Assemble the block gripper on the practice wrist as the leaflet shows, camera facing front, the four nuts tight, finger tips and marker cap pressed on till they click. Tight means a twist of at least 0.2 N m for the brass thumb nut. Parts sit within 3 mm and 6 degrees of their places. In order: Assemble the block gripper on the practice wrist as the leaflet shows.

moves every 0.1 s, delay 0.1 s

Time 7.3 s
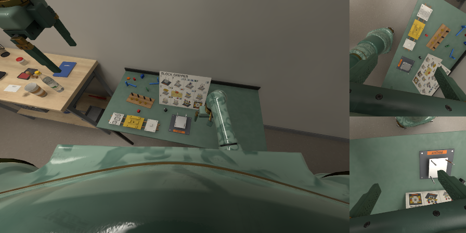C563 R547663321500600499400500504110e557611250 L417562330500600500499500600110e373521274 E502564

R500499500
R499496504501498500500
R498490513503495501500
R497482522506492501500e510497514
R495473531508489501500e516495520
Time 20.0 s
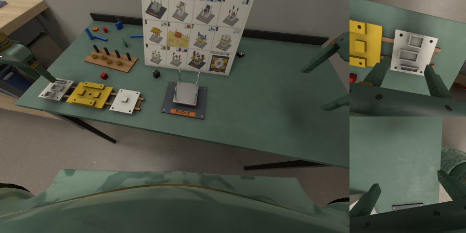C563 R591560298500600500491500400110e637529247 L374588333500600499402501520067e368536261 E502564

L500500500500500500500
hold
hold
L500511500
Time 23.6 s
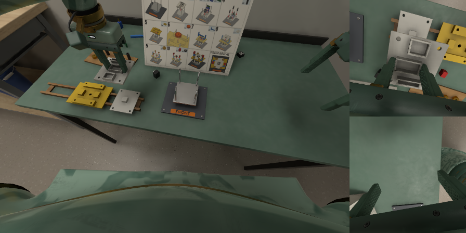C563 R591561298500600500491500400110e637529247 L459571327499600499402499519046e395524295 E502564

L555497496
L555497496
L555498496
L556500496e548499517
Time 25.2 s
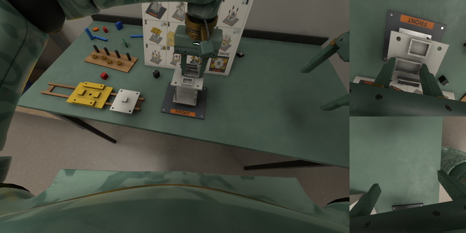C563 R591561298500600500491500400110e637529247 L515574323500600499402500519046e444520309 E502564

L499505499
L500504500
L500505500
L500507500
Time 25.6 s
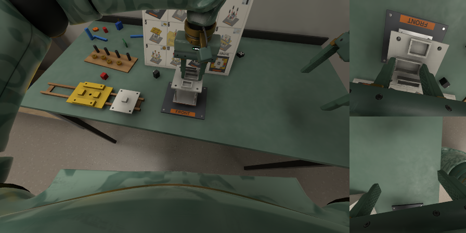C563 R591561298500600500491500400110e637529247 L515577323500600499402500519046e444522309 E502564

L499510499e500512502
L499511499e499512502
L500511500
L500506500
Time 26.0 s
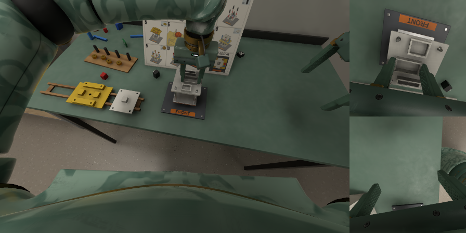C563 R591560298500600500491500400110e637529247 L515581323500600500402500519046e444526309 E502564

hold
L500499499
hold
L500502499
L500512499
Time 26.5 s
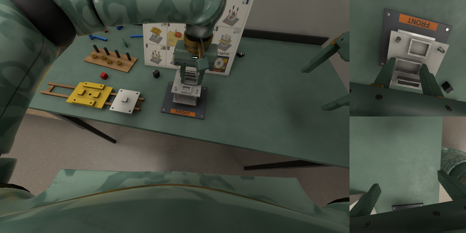C563 R591560298500600500491500400110e637529247 L515582323500600500402500519046e444526309 E502564

L499523500
L499529500
L500528500
L500518499
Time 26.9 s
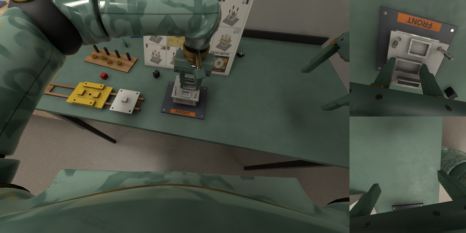C563 R591560298500600500491500400110e637529247 L515592323500600499402500519046e444534310 E502564

L500508499
hold
hold
hold
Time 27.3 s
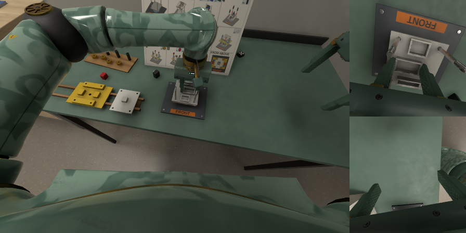C563 R591560298500600500491500400110e637529247 L515595323500600500402500519046e444535310 E502564

L500501499500500500511
hold
hold
hold
L500491500
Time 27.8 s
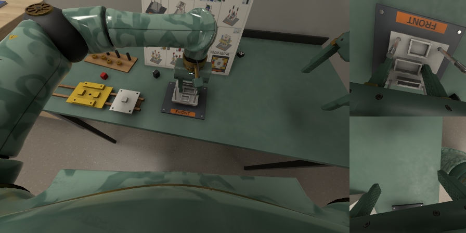C563 R591560298500600500491500400110e637529247 L515596323500600500402500519057e444535310 E502564

L500476500
L500464500
L499460499
L500460499
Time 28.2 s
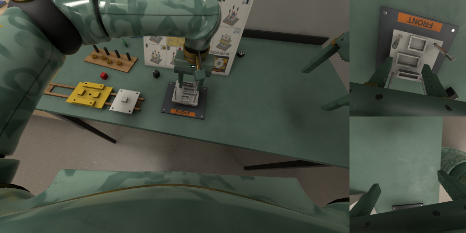C563 R591560298500600500491500400110e637529247 L515587323500600500402500519057e444529310 E502564

L500460500
L500469500
hold
L500497499
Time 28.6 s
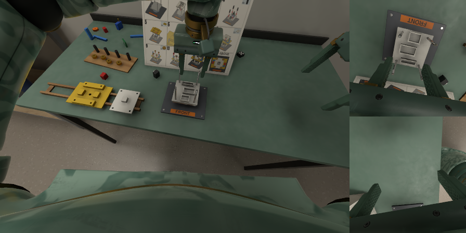C562 R591560298500600500491500400110e637529247 L515571323500600500402500519057e444518308 E502564

hold
hold
B500501498
L500499500 B499506492
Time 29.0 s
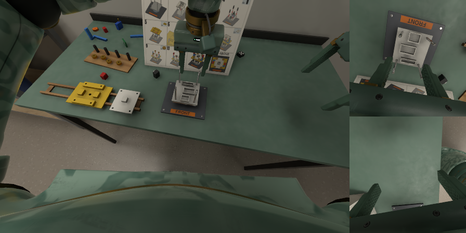C563 R591560298500600500491500400110e637529246 L515571323500600500402500519057e444518308 E502564

B498514482
B498521473
B497528464
B497535455
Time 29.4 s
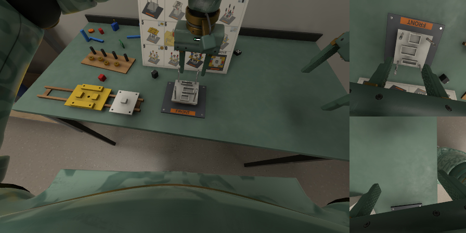C562 R591560298500600500491500400110e636529244 L515570323500600500402500519057e444518309 E502564

B497542447
B497547440
B496552434
B496557428
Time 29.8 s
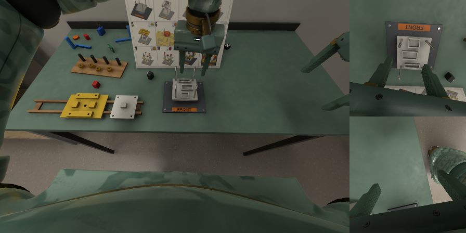C563 R591560298500600500491500400110e635529243 L515571323500600500402500519057e444518309 E502564

B496559424
B497562421
B497564419
L499500500 B496565417
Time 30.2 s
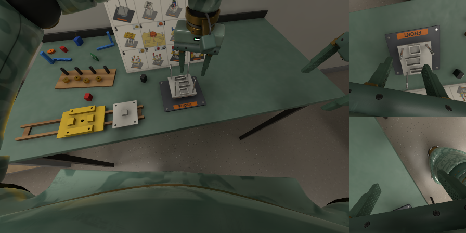C562 R591561298500600500491500400110e634529242 L515571323500600500402500519057e444518310 E502564

B496564417
B497565417
B497563421
B496560424
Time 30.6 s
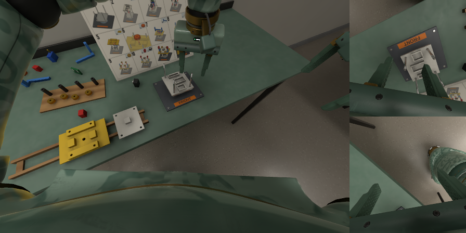C562 R591560298500600500491500400110e634529243 L515571323500600500402500519057e444518310 E502564

B496556428
B497551434
B497546441
B497540449
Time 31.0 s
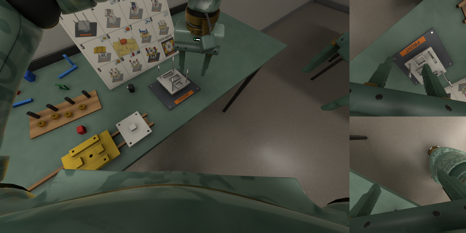C562 R591560298500600500491500400110e635529244 L515571323500600500402500519057e444518309 E502564

B497534457
B497528464
B498521473
B498514483
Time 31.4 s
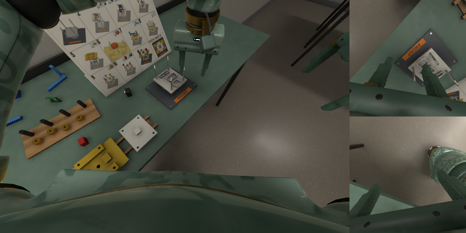C562 R591560298500600500491500400110e637529247 L515571323500600500402500519057e444518308 E502564

B499506493
hold
hold
hold
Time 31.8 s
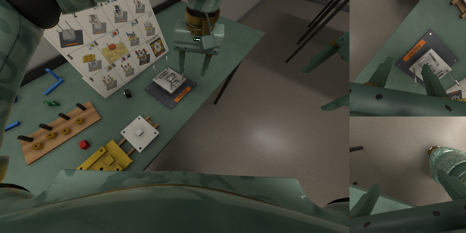C563 R591560298500600500491500400110e637529247 L515571323500600500402500519057e444518308 E502564

hold
hold
hold
E501499
E517489
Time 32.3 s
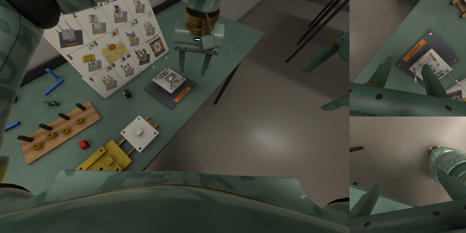C563 R591560298500600500491500400110e637529247 L515571323500600500402500519057e444518308 E502564

E545470
E575451
E592439
E587442
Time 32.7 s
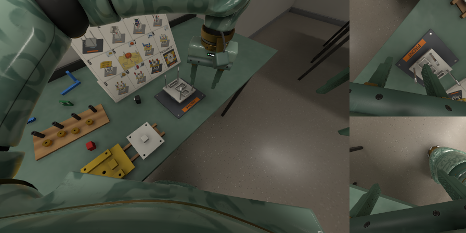C557 R599562283500600500477500403110e637531225 L528572318500600500406500533057e456519314 E510558

E561459
hold
hold
hold
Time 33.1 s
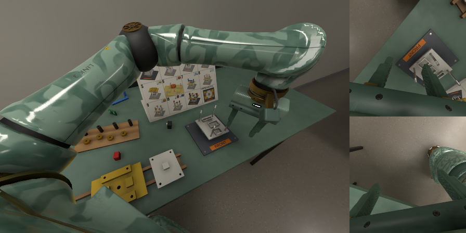C545 R610566248500600500448500414110e629535181 L553576303500600500420500560057e483523321 E528546

hold
hold
hold
L480496509500498500483
L459493519500495500500
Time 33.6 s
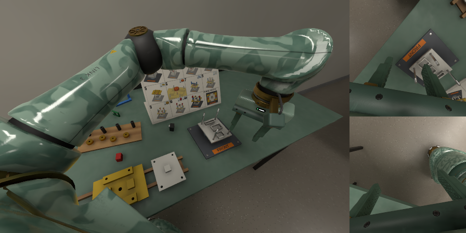C545 R610566247500600500448500415110e628535180 L553576303499600500421500561057e481523323 E529546

L449492524500494500500
L450493524500494500500
L451494523500494501500
L451494523500494501500e450500508
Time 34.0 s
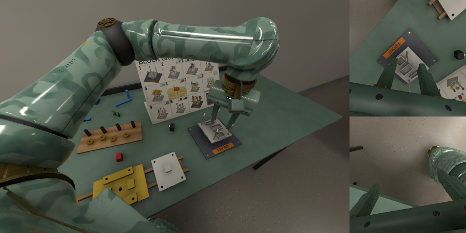C545 R610566247500600500448500415110e629535180 L533574313500600500416500554040e459520329 E529546

L450495524500494501500e448502505
L449497524499494501500e449502501
L449497524499494501500e449504498
L450497524500494501500
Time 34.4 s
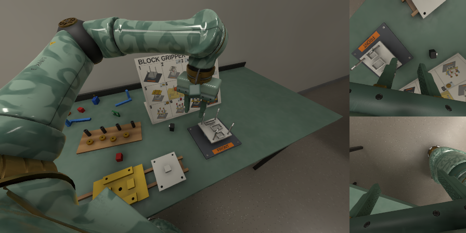C545 R610567247500600500448500415110e629535180 L512572323500600499411501546040e437522330 E529546

L450498524500494501500
L450498523500494501500
L449499523500493501500
L449500524500493501500
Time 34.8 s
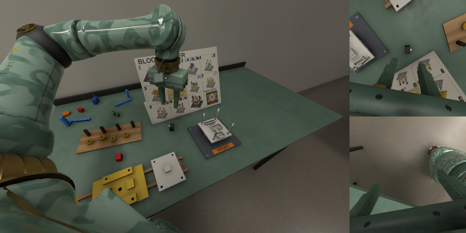C545 R610566247500600500448500415110e628535180 L491571333500600499408501538040e417525325 E529546

L451501524500494501500
L450501524500494501500
L450501524500494501500
L450502524501494501500
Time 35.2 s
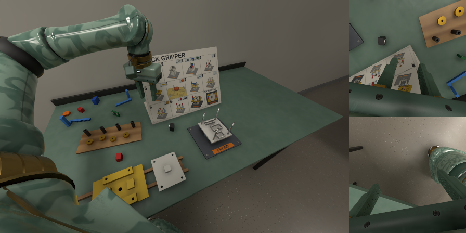C545 R610566247500600500448500415110e628535180 L470571344500600499404501529040e401529318 E529546

L450503523501494501500
L450504523500494500500
L450505524500494500500
L450505524500494501500
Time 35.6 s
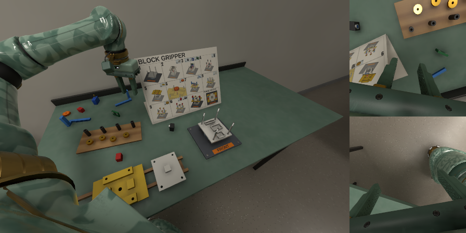C545 R610566247500600500448500415110e628535180 L449573354501600499402501521040e391534310 E529546

L451506524500494501500
L452507524501494501500
L451508524501494501500
L451509523501494501500
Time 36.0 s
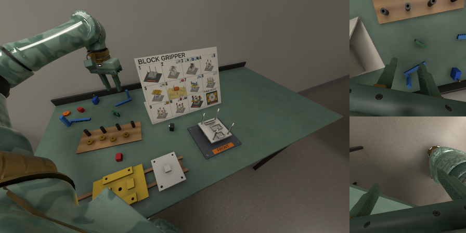C545 R610566247500600500448500415110e629535180 L429576364500600499401500512040e387536306 E529546

L451510523501494500500
L451512523501494500500
L452514523501494501500
L453516523501494501500
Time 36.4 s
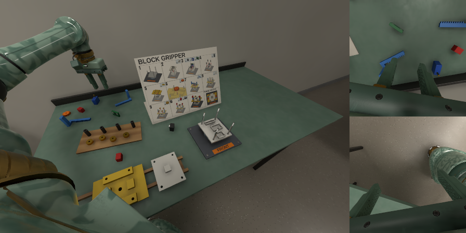C545 R610566247500600500448500415110e629535180 L408581374501600499400501504040e387537306 E529546

L454519523501494501500
L457521521501494501500
L465520518501494501500
L475517513501494501500
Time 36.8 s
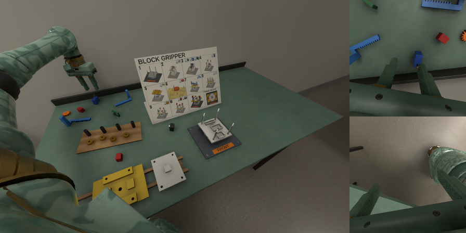C545 R610566247500600500448500415110e629535180 L389589383501600499400501495040e393539312 E529546

L486510507
hold
hold
hold
